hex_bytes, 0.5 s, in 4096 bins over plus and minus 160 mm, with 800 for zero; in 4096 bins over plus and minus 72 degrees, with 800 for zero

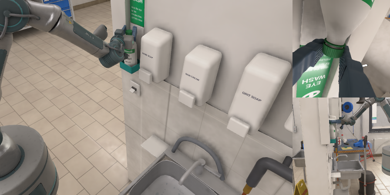R -87 430 1008, 16 -2 99, -99 1 16, 32. Camera 1950, 1 64 77, 100 -2 0

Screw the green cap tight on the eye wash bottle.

82C7D883C95D7F6804FC1
